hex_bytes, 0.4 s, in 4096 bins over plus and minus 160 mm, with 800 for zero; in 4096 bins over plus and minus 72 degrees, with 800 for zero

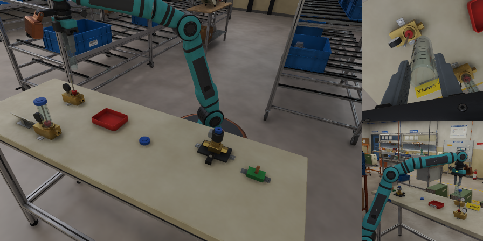R -460 339 994, 0 100 -1, 78 -1 -62, 33. Base. Camera 620, 3 57 82, 100 -5 0

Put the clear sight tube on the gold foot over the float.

7DC7058618027FE812BB9800800800
